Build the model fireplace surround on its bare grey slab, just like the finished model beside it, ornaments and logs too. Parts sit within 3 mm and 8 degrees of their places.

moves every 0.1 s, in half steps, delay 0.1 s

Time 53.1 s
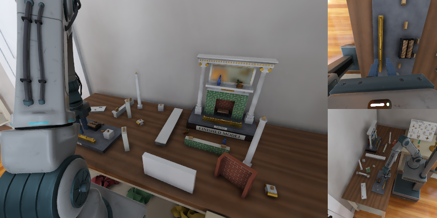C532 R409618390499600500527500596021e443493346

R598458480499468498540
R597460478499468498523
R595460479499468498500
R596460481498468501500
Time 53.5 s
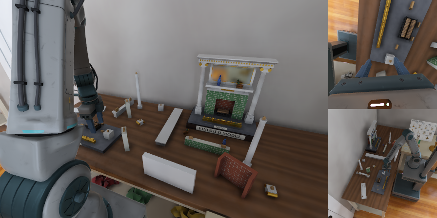C532 R428609386500600501504499600066e455486335

R596462481498468501500
R594470482500470500500
R588482482499472498500
R568496488499480498500
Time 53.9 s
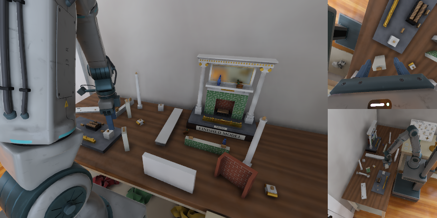C532 R448602382499600500482500598066e462482322

R548504491499488498500
R524506495
R509502496500498500500
hold
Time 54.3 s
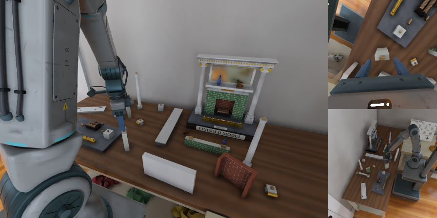C532 R456603380500600500475500597066e465481320

R500500500
R498504501
R500526500
R500550500501502502500
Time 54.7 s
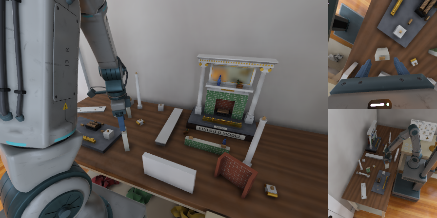C532 R456603380500600500474500597066e465481320

R500562500
R500560500
R500552500
R500540500
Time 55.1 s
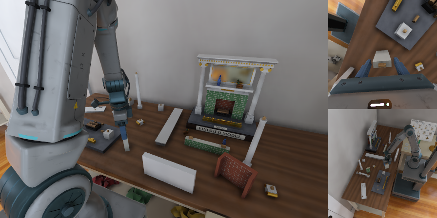C532 R456615380499600500475500597066e469485328

R500522500
hold
hold
R502500499500500500460
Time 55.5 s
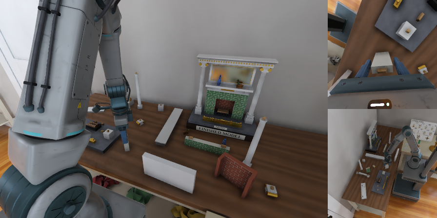C532 R456620380499600500475500597066e470488333

R502500499500500500460
R500500500500500500460
R500500500500500500490
R500500500500500500490
R500500500500500500490
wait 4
R500484500499504498500
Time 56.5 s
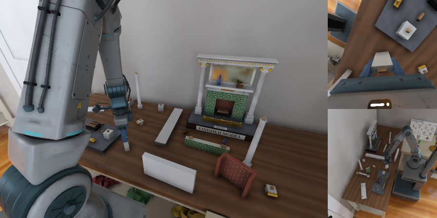C532 R456620380499600500475499597050e470488333

R498470501499512498500
R493462505500522500500
R490464508500530500500
R485466510500536500500
